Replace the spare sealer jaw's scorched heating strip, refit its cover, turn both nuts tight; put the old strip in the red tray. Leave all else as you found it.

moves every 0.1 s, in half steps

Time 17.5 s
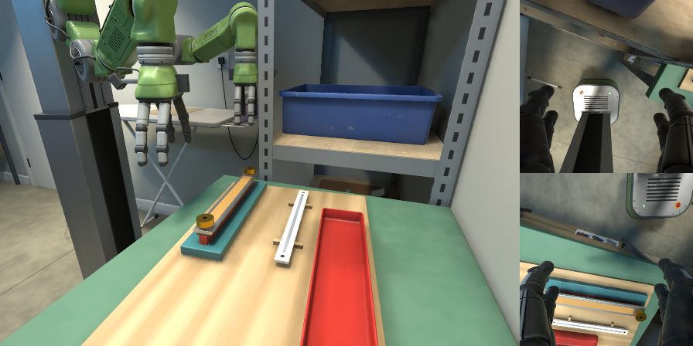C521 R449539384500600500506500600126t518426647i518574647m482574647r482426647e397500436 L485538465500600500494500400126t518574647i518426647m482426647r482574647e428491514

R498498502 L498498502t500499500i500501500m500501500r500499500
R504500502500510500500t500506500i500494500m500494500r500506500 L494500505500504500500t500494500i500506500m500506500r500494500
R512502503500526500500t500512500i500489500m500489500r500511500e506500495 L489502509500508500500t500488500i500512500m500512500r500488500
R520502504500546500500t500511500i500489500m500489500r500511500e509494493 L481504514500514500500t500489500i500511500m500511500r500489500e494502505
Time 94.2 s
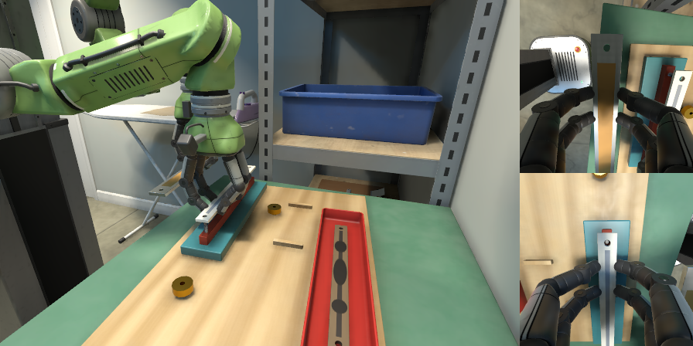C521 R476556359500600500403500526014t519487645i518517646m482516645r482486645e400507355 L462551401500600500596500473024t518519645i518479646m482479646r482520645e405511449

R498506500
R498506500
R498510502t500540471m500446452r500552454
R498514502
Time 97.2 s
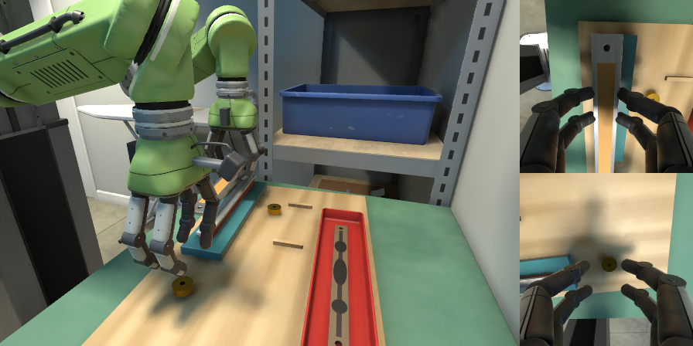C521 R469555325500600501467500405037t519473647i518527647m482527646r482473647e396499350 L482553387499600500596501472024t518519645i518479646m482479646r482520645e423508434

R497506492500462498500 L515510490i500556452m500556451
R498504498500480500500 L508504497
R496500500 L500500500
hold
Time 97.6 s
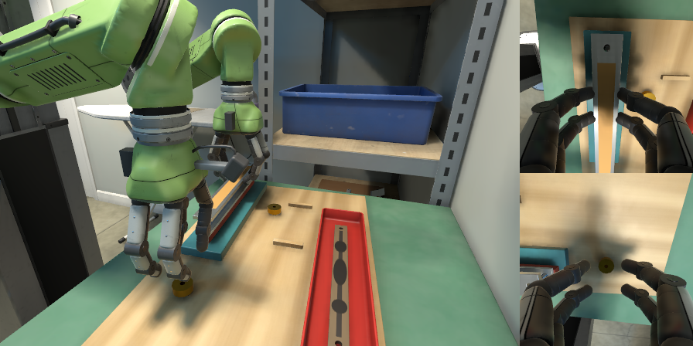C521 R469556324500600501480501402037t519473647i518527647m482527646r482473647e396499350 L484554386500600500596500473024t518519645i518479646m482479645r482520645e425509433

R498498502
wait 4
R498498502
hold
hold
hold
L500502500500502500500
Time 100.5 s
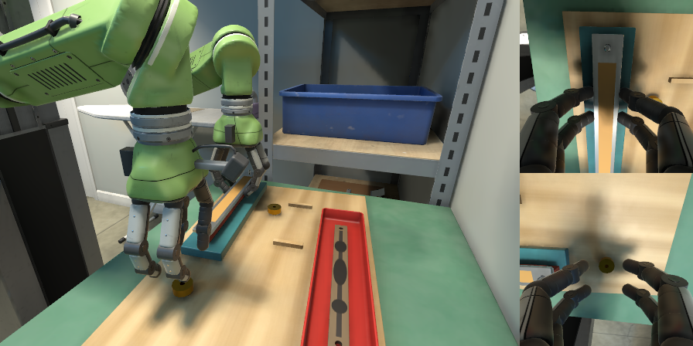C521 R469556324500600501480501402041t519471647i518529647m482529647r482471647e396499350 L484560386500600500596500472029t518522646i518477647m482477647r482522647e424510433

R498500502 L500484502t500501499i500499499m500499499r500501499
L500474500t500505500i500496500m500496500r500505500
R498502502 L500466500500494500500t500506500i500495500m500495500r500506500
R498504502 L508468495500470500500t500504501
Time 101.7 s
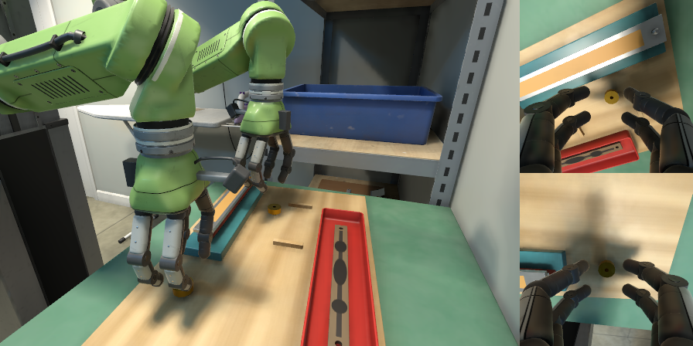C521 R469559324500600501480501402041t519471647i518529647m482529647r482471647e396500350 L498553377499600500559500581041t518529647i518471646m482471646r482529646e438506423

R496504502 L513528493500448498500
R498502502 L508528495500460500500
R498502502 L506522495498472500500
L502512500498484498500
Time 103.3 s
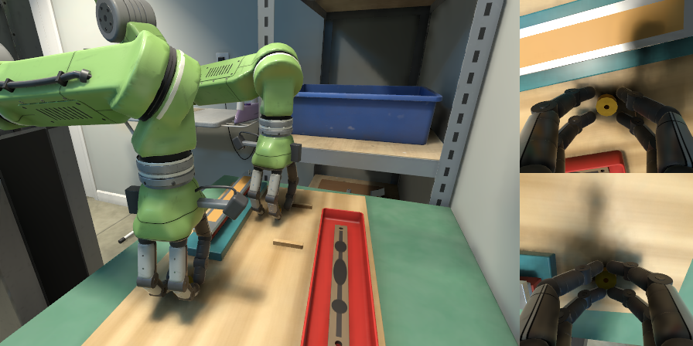C521 R468568324500600500484500401001t519490643i518507642m482508642r482492642e395503350 L502568376500600500550500587021t518518646i518481645m482481645r482520645e440507423

Rt500489504i500515505m500515505r500485505 Lt500495498i500508498m500508498r500492498
Rt500499502i500503503m500503503r500497503 Lt500501501i500498502m500498502r500502502
Rt500504501i500496501m500497501r500504501 Lt500498502i500502502m500501502r500499502
Rt500506500i500494500m500495500r500506500 Lt500499502i500501502m500501502r500499502
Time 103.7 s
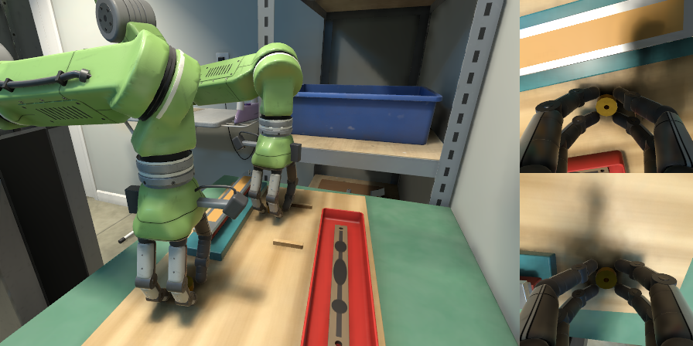C521 R468568324500600500483500401018t519483647i518517647m482517647r482483647e395503350 L501568377500600500550500587016t518516646i518483646m482483646r482517646e440507423

Rt500506499i500493499m500493499r500507499 Lt500496501i500504501m500504501r500496501
Rt500506499i500494499m500494499r500507499 Lt500494500i500505500m500505500r500495500
Rt500505500i500494500m500494500 Lt500494500i500506500m500506500r500494500
Rt500504500i500495500m500495500r500505500 Lt500494500i500506500m500506500r500494500
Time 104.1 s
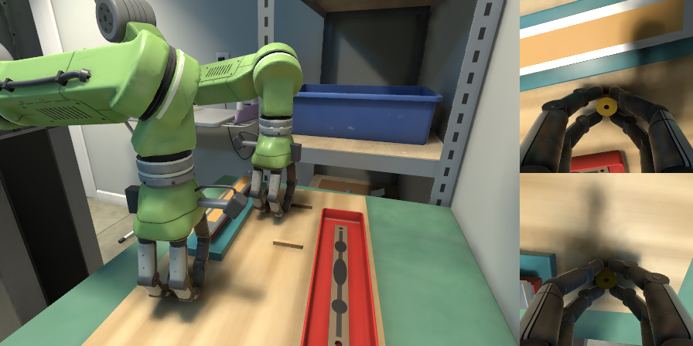C521 R468568324500600500483500401003t519490646i518510647m482510647r482491646e395503350 L501568376500600500550500587005t518509647i518489647m482488647r482512647e440507423

Rt500505500i500495500m500495500r500505500 Lt500495500i500506500m500506500r500494500
Rt500503500i500498500m500497500r500502500 Lt500498499i500502499m500502499r500498499
Rt500509496i500487494m500487494r500512494 Lt500489495i500515493m500515493r500486493
Rt500517491i500474486m500475486r500524486 Lt500481490i500526485m500526486r500475486
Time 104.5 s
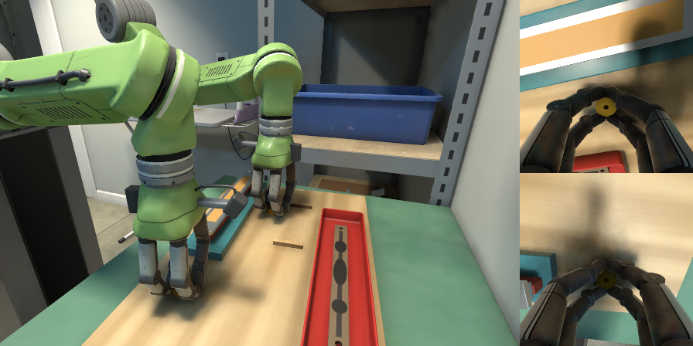C521 R468568324500600500483500401000t519494647i518507647m482507647r482493647e395503350 L501568377500600500550500587000t519505647i518493647m482493646r482507646e440507423

Rt499522487i500467479m500468480r500532480 Lt500477487i500532480m500531481r500469481
Ri500471481m500473482r500528482 Lr500473483
R498492502 L498492502
R498484502m500474483 L498484502
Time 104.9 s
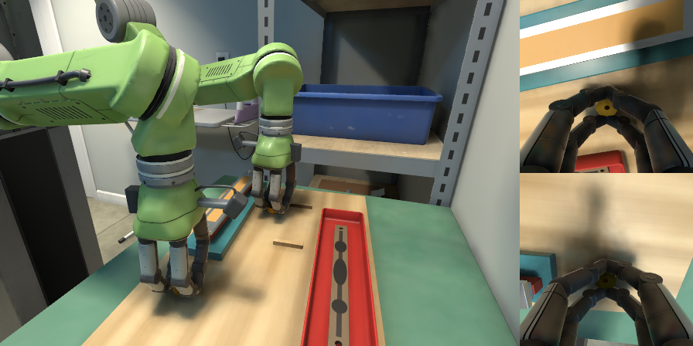C521 R468567324500600500483500401000t520497645i518503645m482502644r482496645e395503350 L502567376500600500550500587000t520502645i518496645m482498645r482504645e440507423

R498482502500498500500 L498474502
R496482504500496500500 L498466502
R498476504500496500500 L498452504500496500500
R499470506500494500500 L495442509500486500500
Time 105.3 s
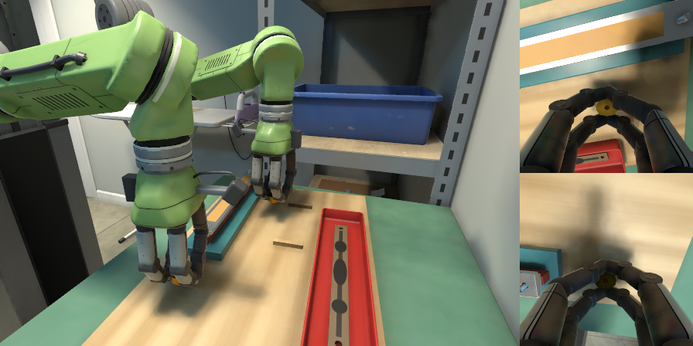C521 R468563325500600500486500401000t520497645i518503645m482502644r482496645e395502350 L501560377500600500549500587000t520502645i518496645m482498644r482504645e440506423

R497464508500492500500 L489448527500456500500
R495460513500490500500 L482464546500426500500
R496460522500486500500 L479480556500408502500
R495464535500482500500 L478492560500402502500
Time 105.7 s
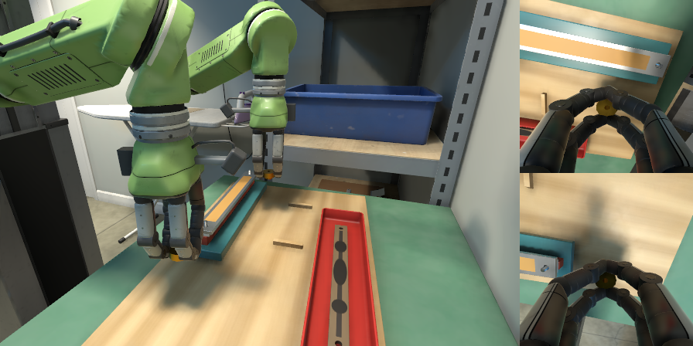C521 R468555327500600500494500400000t520497645i518503645m482502644r482496645e394499351 L498551385500600499502501600000t520502645i518496645m482498644r482504645e436508428

R494476541500480500500 L478500560500400502500
R494488545500480500500 L478504558502400502500
R494496543500482500500 L477504554502406502500
R494500539500484500500 L479502550500412500500
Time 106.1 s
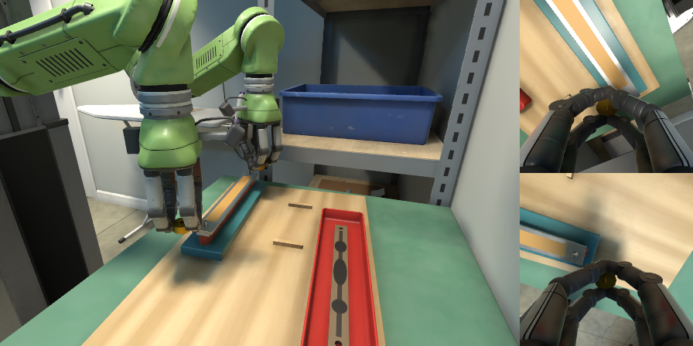C521 R467552337500600500509500400000t520497645i518503645m482502644r482497645e392497353 L494552398500600499433501574000t520502645i518496645m482498644r482504645e430513435

R495502535500488500500i500471481 L482500544500422500500
R495502531500490502500 L486500540502434502500
R495500527500490500500 L487502533502446502500
R496500520502492500500 L489502527500454500500
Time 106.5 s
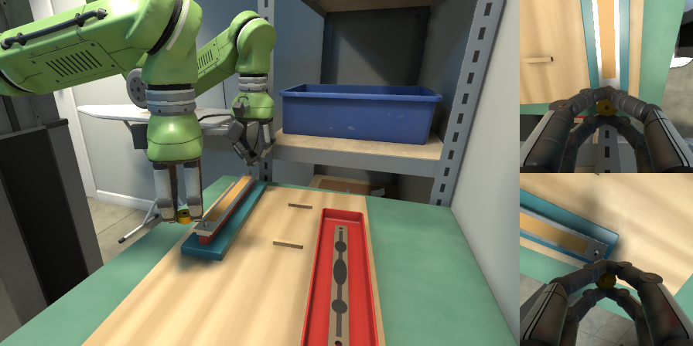C521 R466552343500600500517500402000t520497645i518503645m482502644r482496645e390497354 L491552406500600500405500531000t520502645i518496645m482498644r482504645e426516439

R496500517502494500500 L492500519500466500500
R497500512500496500500 L493498513500478500500
L495500509500488500500
R498498502500498500500
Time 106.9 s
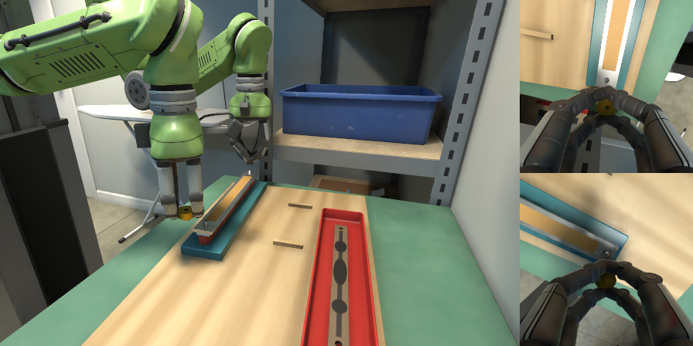C521 R466553346500600500521500402000t520497645i518503645m482502644r482496645e390498354 L489552410500600499401500512000t520502645i518496645m482498644r482504645e424517441

hold
hold
R510500503 L497498486
R522500504 L495500472
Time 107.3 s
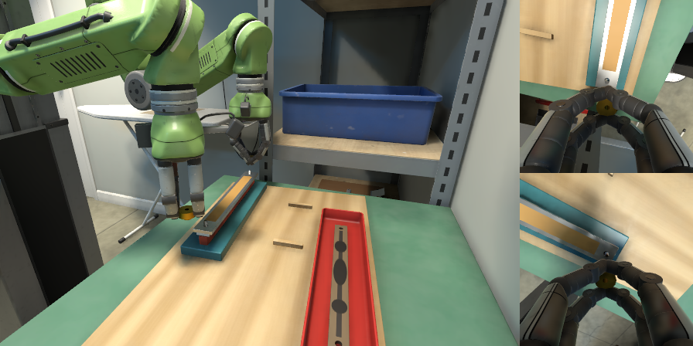C521 R467553346500600500521500402000t520497645i518503645m482502644r482496645e391497354 L489552408500600499401500512000t520502645i518496645m482498644r482504645e424517441

R527500505 L495500470
R524500504 L495500472
R516502502 L496502482
R506504503 L497502492
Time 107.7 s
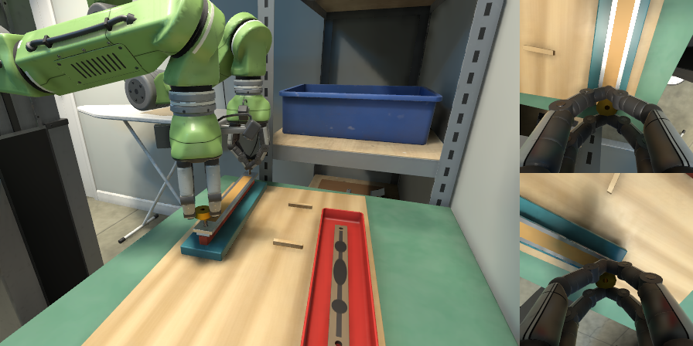C521 R472553347500600500521500402000t520497645i518503645m482502644r482496645e396498353 L489553403500600500401500512000t520502645i518496645m482498644r482504645e425517438

R500504502 L498504498
R498506502 L498508502
R498506500 L498508502
R498506500 L498506500
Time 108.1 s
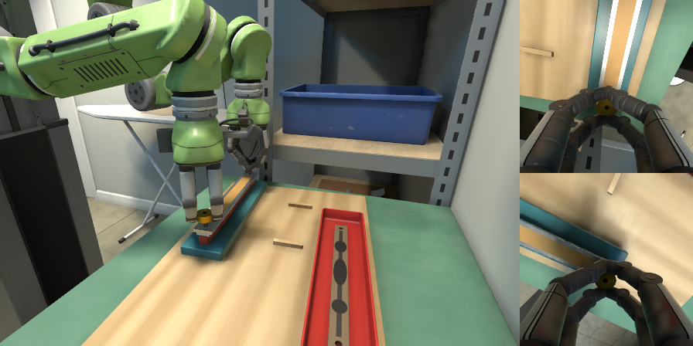C521 R473555347500600500521500402000t520497645i518503645m482502644r482496645e396498353 L489555402500600499401500512000t520502645i518496645m482498644r482504645e425517438

R498506500 L498506500
R498506500500504500500 L498506500500504500500
R498504500500528500500 L498502500500526500500
R496502502500554500500 L498500500500552500500
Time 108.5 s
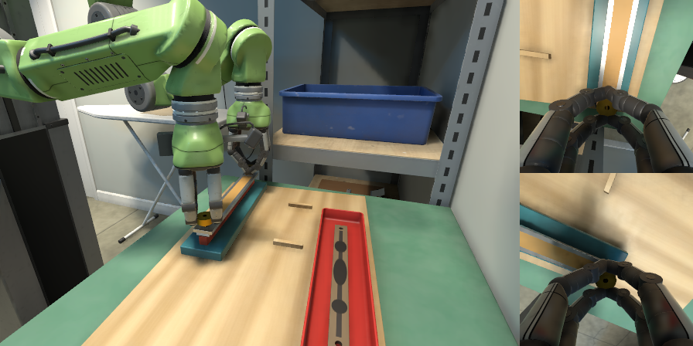C521 R473556347500600500512500401000t520497645i518503645m482502644r482497645e396499353 L489556402500600500402500520000t520502645i518496645m482498644r482504645e425517439

R496502502500584500500 L498500500500578500500
R496502502500606500500 L498500500500598500500
R496502502500614500500 L498500500500606500500
R496502502500614502500 L498500500500606500500
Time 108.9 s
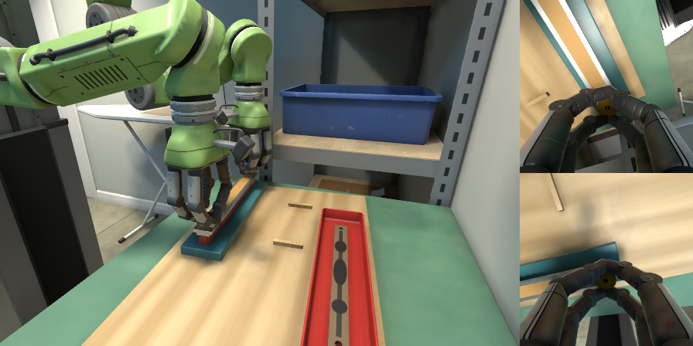C521 R473556347501600500443501418000t520497645i518503645m482502644r482497645e396502353 L489556402500600500438500578000t520502645i518496645m482498644r482505646e425516439

R496502502500616502500 L496500500500608498500r500471481
R496502502500616500500 L496500500500608498500
R496502502500616500500 L496500500500608500500
R496502502500616502500 L496500500500608500500
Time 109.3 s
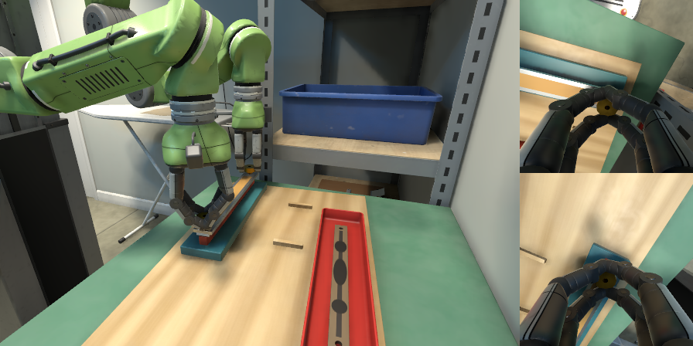C521 R472556347501600500400501491000t520496645i518503645m482502644r482497645e396506353 L489556402500600500515500599000t520502645i518496645m482499644r482505646e424515439

R498502502500616502500 L498500502500608500500
R498502502500616500500 L498500502500608500500
R498502502500616500500 L498500502500608498500
R498502502500616502500 L498500502500608498500
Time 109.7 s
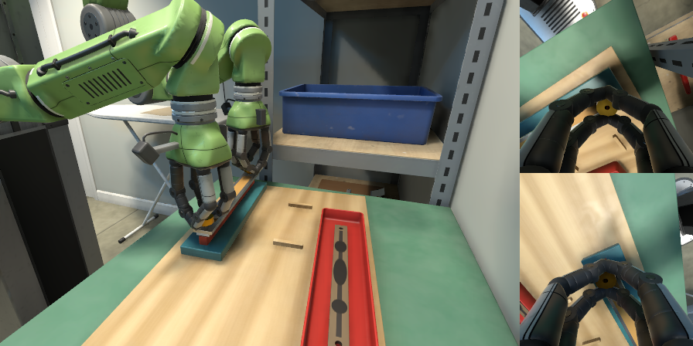C521 R473556347501600500430501571000t520496645i518503645m482502644r482497645e397509353 L488556402500600499583500556000t520502645i518496645m482499644r482505646e423513439

R498502502500616502500 L498500502500608500500
R498502502500616500500 L498500502500608500500
R498502502500614500500e502512500 L498500502500608498500e494480503
R498502502502614500500 L498500502500608498500
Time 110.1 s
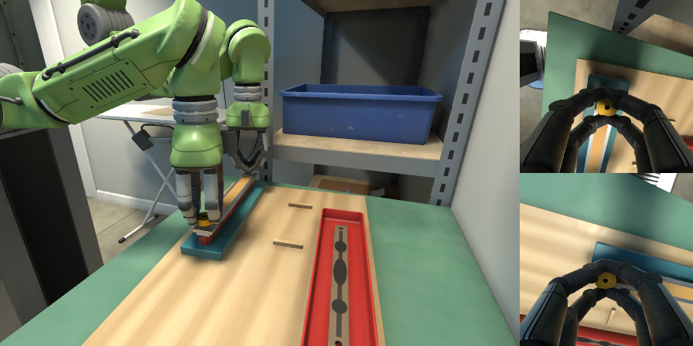C521 R473556347500600500510500600000t520496645i518503645m482502644r482497645e398512353 L488556402500600500597500478000t520502645i518496645m482499644r482505646e423510440

R498502502502616500500 L500500502500608500500
R498502500500616500500 L500500502500608500500
R498502500500616502500 L500500502500608500500
R498502502500616500500 L500500502498608498500
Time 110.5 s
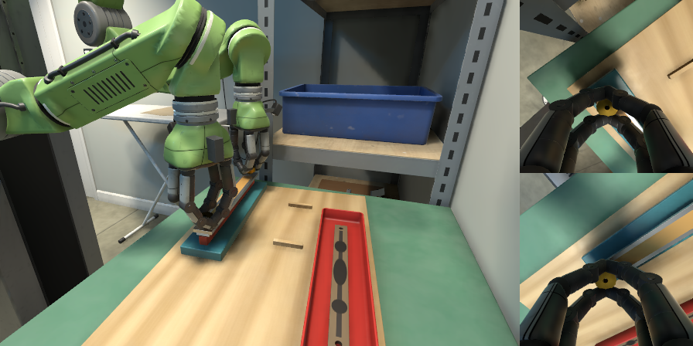C521 R473556347500600500583500556000t520496645i518503645m482502644r482497645e399514353 L488556403500600500550500413000t520502645i518496645m482499644r482505646e422507440

R498502500500616500500 L500500500498610498500
R498502500500614500500 L500500500500608500500
R498502500500616500500 L500502500500608500500
R496502500500612500500 L500500500500606500500
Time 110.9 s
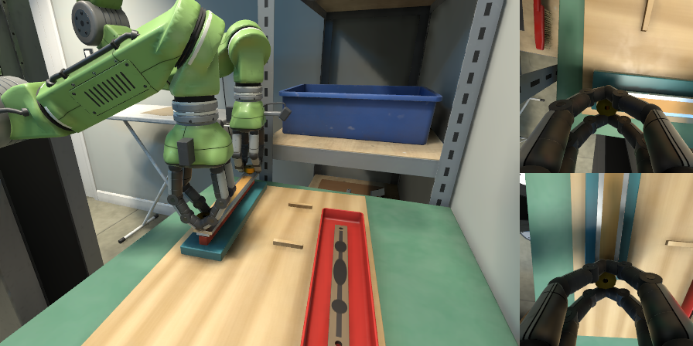C521 R473556347500600500596500472000t520496645i518503645m482502644r482497645e400517353 L489556403500600500470500405000t520502645i518496645m482499644r482505646e422504440

R496502502500594500500 L500500500500588500500
R498502502500570502500 L500500500500566500500
R498502502500538500500 L498500500500536500500
hold
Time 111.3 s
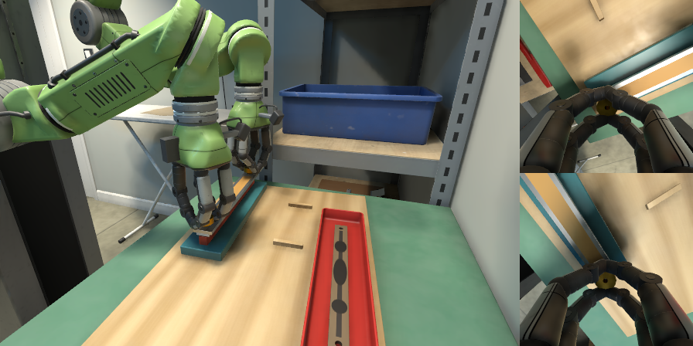C521 R473556347500600500568500427000t520496645i518503645m482502644r482497645e400518353 L489556403500600500428500431000t520501645i518496645m482499644r482505646e422502440

hold
hold
R498500502500496500500t499517490i500475484m500477485r500525484 L498502500500496500500t498484490i500526484m500522486r500474484
R498500502500492500500t499505496i500490493m500491494r500510493 L498500500500494500500t498497496i500511493m500507495r500489493
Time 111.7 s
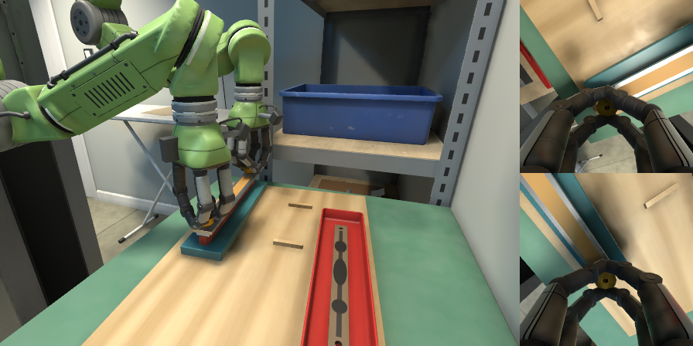C521 R473556347501600500568500427000t520497645i518503645m482502644r482497645e400518353 L489556403500600500428500431000t520502645i518496645m482499644r482505646e422502440

R498500502500492500500t499490500i500509500m500509501r500492500 L498500500500492500500t499511500i500493500m500490501r500507500
R496498502500488500500t499485502i500516502m500516503r500485502 L498500498500488500500t499516502i500485502m500483503r500514502
R496496504500470500500t499484503i500517503m500519504r500483503 L498496498500472498500t498518503i500483503m500482504r500516503
R498498502500448500500i500514502m500514502r500486502 L498496500500450498500t499509502i500486502m500485503r500513502
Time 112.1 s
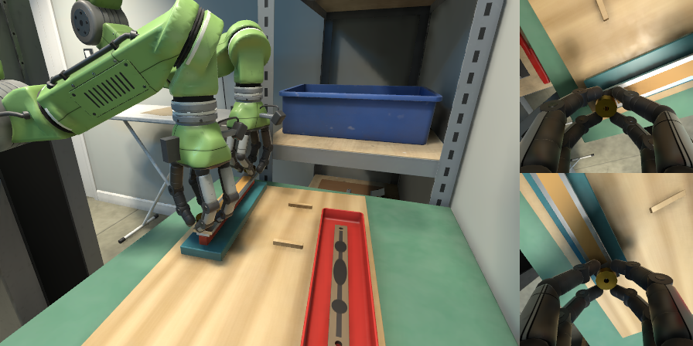C521 R473556347500600500577500436016t519483646i518515646m482515646r482485646e399518353 L489556402500600500437500422016t519517646i518485646m482485646r482515647e422503440

R498498500500422500500t500498500i500504500m500504500r500495500 L498498502500426500500t500502500i500496500m500495500r500504500
R498498500500402500500r500501500 L498498502500408500500m500500499
R498498500500394500500i500498500m500498500 L498498500500400500500i500502500r500498500
R498500500500394500500 L498500500500398500500m500502500
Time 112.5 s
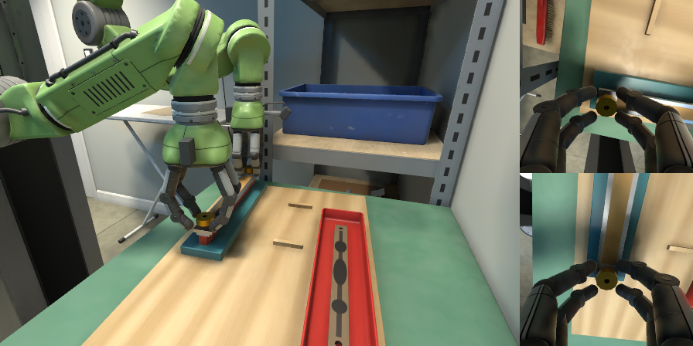C521 R473556347500600500600500500022t519481646i518520647m482519647r482481647e399516353 L489556402500600500497500400022t519519646i518480647m482480646r482519647e422505440

R498500500500394500500 L498500500500398500500r500499500
R498498502500394500500 L498500500500398500500
R498498502500392500500 L498498500500398500500
R498500500500394500500 L498498502500398500500
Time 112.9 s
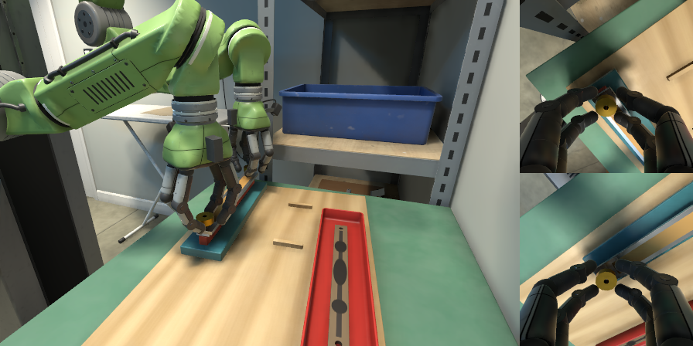C521 R473556347500600500569500572022t519481646i518519647m482519647r482482647e399514353 L489556402500600500568500427022t519519646i518481647m482482647r482518647e422508440

R498500500500394500500 L498498502500398500500
R498498502500394500500 L498500500500398500500
R498498500500392498500 L500500500500398500500
R498498500500392498500 L498498500500398500500
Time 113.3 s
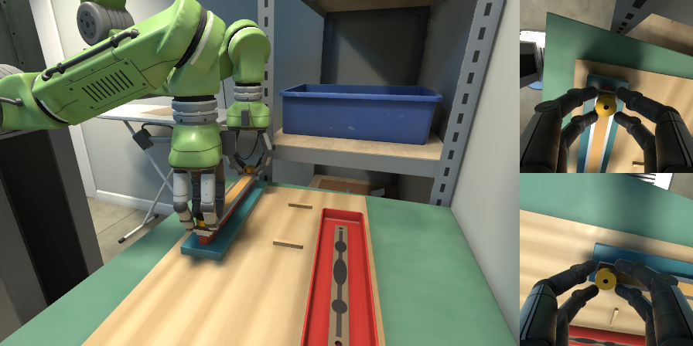C521 R473556347500600500494500600021t519481646i518519647m482519647r482482647e398512353 L489556402500600500600500497022t519519646i518481647m482482647r482518647e423510440

R498500500500394500500 L498498500500398500500
R498500500500394500500 L498500500500398500500
R498498500500394500500 L498500500500398500500
R498498500500394500500 L498498502500398500500
